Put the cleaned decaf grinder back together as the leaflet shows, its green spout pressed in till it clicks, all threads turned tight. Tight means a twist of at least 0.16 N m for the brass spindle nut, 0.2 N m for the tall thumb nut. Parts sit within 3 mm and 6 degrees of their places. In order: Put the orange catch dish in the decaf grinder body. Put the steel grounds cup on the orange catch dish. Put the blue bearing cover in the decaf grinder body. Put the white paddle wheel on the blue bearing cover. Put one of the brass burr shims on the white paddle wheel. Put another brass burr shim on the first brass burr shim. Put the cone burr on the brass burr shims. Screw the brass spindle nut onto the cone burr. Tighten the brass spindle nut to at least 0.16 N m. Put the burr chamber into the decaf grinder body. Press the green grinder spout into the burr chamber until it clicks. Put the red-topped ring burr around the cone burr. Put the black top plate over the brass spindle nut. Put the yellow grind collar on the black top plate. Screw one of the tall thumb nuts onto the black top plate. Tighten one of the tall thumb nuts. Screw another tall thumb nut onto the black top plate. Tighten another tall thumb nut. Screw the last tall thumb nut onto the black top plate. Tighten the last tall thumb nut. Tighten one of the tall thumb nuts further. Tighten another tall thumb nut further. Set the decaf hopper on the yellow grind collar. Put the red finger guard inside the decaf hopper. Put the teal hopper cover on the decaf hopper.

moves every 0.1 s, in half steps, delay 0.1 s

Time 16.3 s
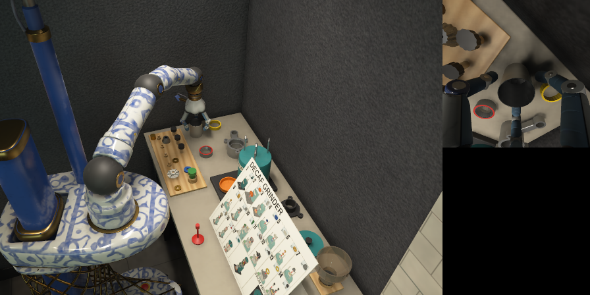C542 R475774592500600500586500551071t500457645i538522645m462522645e443682523

Rt500505494i496498494m504498494
Rt500505494i496498494m504498494
Ri496498494m504498494
Ri496497495m504498495
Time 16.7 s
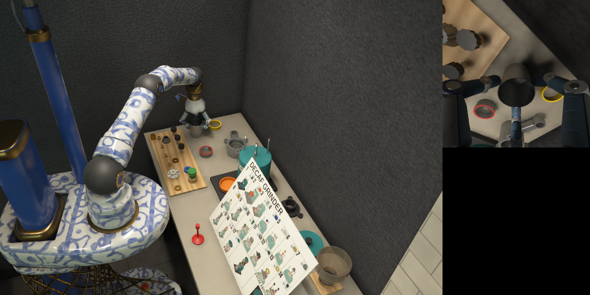C542 R475774592500600500586500551058t500463639i532519639m468519639e443682523

Rt500500502i500499500m501500500
Rt500501503i495497500m505497500
Rt500507501i491495498m509495498
Rt500510498i487493495m512493495
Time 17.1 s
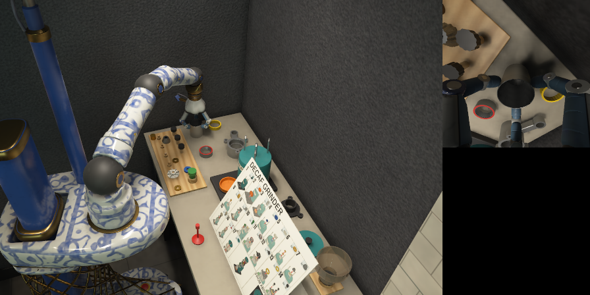C542 R475774592500600500586500551054t500464638i530517636m470517635e443682523

R498486499
R499466497
R504438486t500509497i489494496m511494496
R508416469499502502500
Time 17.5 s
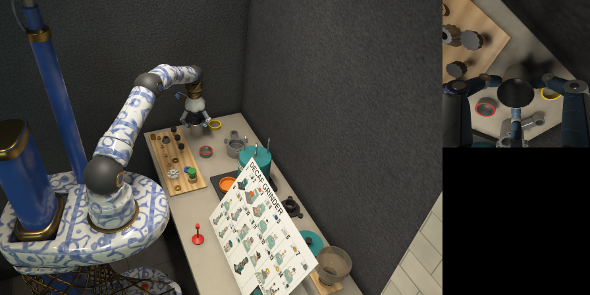C542 R475771592500600500586500551051t500465639i529516635m472516635e443680523

R509408446499504502500
R509418425500506500500
R508432407498506499500e480400444
R507446399497506501500e480412439
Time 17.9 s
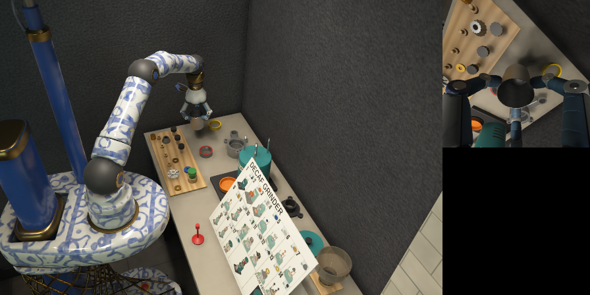C542 R477754582500600501587500549051t500465639i529516636m472516635e441662515

R510458394497506501500e487422436
R517468391497506501500e492432435
R525476389497506501500t500510496m510494497e499442437
R531486391499506502500e505454441
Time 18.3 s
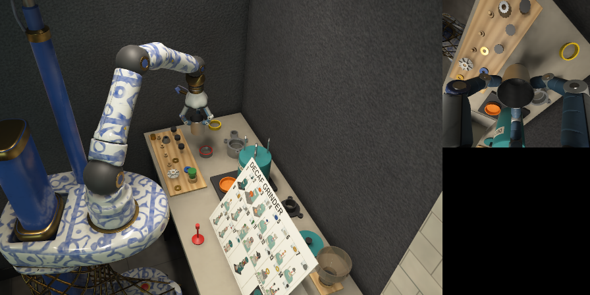C542 R479745560500600501589500546051t500465639i529516636m472516635e438644501

R542494393499506502500
R553500398497504501500
R563506405497504501500
R568514411497506501500
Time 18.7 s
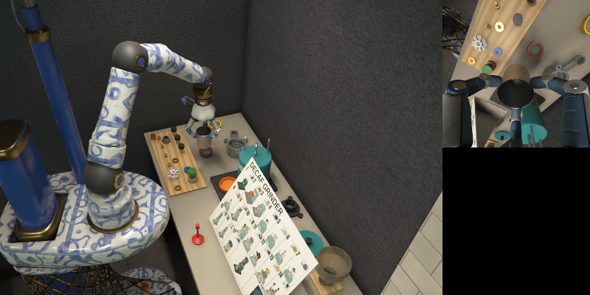C542 R488743538500600501591500542051t500466639i528517636m471516636e440636489

R573522414498506499500
R573532419498506499500
R566544426500506500500
R554560433t500510496i490493497
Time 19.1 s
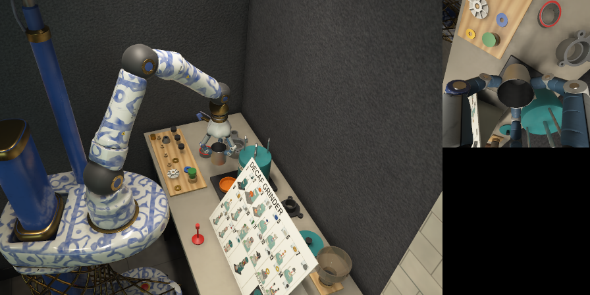C542 R503748520500600500592500538051t500466639i528517636m471516636e448636485

R539564449498502499500
R519558472498502499500
R507540490
R501518498
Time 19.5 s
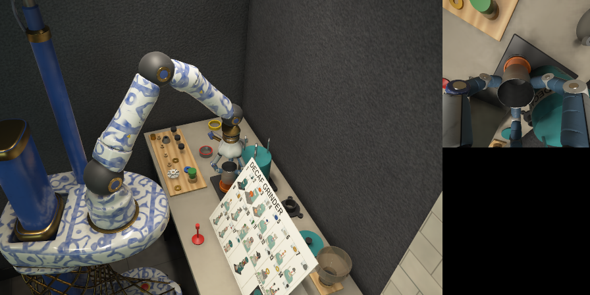C542 R511759509499600500593501536051t500466639i529517636m471516636e458642486

hold
hold
hold
hold
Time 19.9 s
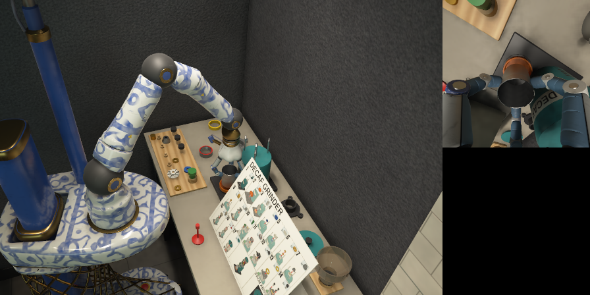C542 R511763509500600500593500536051t500466639i529517636m471516636e459643486

hold
R499498502
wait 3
R501506503t500508497i492495497m507495498
R499512504t500506498i494496498m506495498
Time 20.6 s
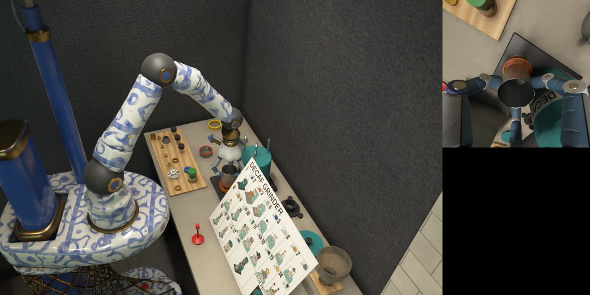C542 R511763509500600500593500536051t500466639i529517636m471516636e459643486

R501514503t500505498i495496498m505496498
R500512500t500504498i496496498
R500512500t500504499i496497499m505497499
R500514500t500504499m504498499
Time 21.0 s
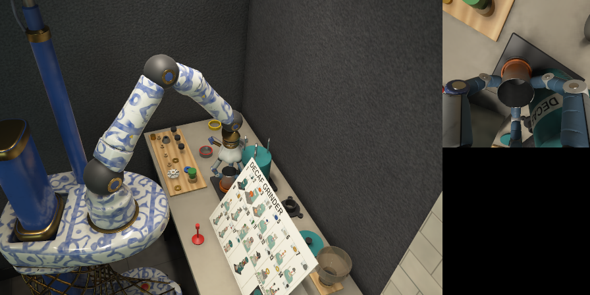C542 R511766510500600500593500536052t500465639i529516637m471516636e461644488

R500512500t500504499i496498499
R500510500e500506507
Rt500503499e498504506
hold
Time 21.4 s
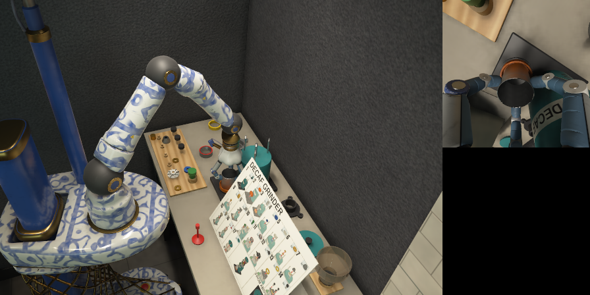C542 R511769510500600500593500536052t500465640i529517637m471517637e462646489

hold
R498500499500504500500t500504498i497498499m503498499
R498500499500506500500t500501500i499499500m501499500
Rt500499501i500500501m500500501
